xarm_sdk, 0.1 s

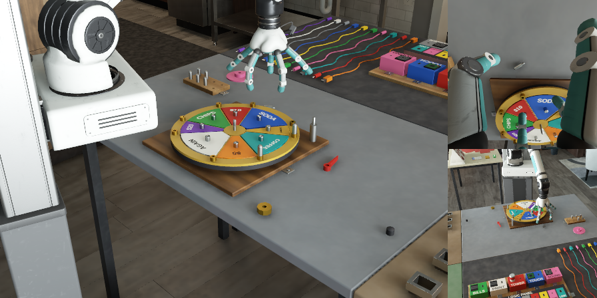R 600 247 104, -2 -1 -100, -57 -82 2, 124, tips 0 -72 147, 113 -37 129, 41 56 147, -41 56 147, -113 -36 129. Base. Camera -122 -1047 725, 36 79 -50, 91 -42 -2
arm.set_servo_cartesian([599.5, 247.0, 103.8, 179.0, 0.3, -34.7])
arm.set_gripper_position(667)
arm.move_thumb(0.0, -71.6, 146.9)
arm.move_index(112.6, -36.6, 129.1)
arm.move_middle(41.0, 56.2, 146.7)
arm.move_ring(-40.5, 55.6, 146.7)
arm.move_little(-113.0, -36.3, 129.1)
base.move(0.0, 0.0, 0.0)

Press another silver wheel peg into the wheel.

arm.set_servo_cartesian([610.1, 255.4, 103.4, 178.8, -0.1, -44.2])
arm.set_gripper_position(579)
arm.move_thumb(0.0, -65.6, 146.9)
arm.move_index(112.4, -36.9, 129.2)
arm.move_middle(34.0, 47.2, 146.8)
arm.move_ring(-33.5, 46.6, 146.7)
arm.move_little(-112.9, -36.2, 129.2)
